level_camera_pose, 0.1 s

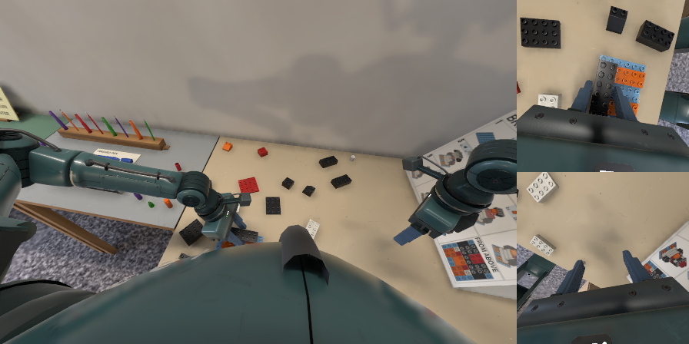R 339 410 181, 0 100 1, 77 -1 64, 70. L -53 526 216, 41 91 -9, -20 -1 -98, 39. Base. Head 10 50. Camera 561, 0 76 64, 100 0 0
R585603295500600501577499564070 L487632304541591491480499402039 B500500500 E500500

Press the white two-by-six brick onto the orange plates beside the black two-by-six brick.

L487627304540591491481499402039
